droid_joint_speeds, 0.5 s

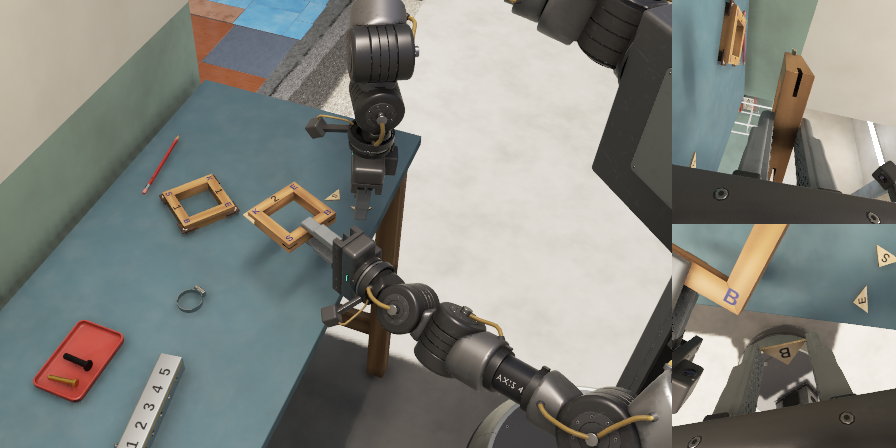R joints 107 51 -117 128 -74 -4 9, 429 -338 134, 7 -4 -100, -41 -91 1, 38. L joints 42 -11 -75 65 2 1 -52, 524 -317 124, 36 -93 0, 0 0 100, 19. Torso joints 758. Camera 814 457 1014, -27 -63 -73, -92 39 1

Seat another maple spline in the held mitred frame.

[0.03, -0.13, -0.09, -0.23, 0.10, 0.06, -0.11, 0.74, -0.01, 0.00, 0.00, -0.01, 0.00, 0.01, 0.00, 1.00, 0.005]
